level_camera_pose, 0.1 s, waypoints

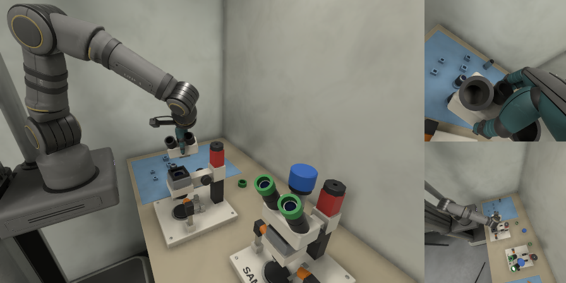R -98 300 586, -2 100 4, -10 -4 99, 49, tips 13 9 105, 18 70 106, 3 71 105. Base. Camera 1284, 0 44 90, 100 1 0
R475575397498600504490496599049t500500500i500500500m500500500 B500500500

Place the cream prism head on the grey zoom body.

R475572391497600506513494599035t503534491i500478496m500486497 B501500500
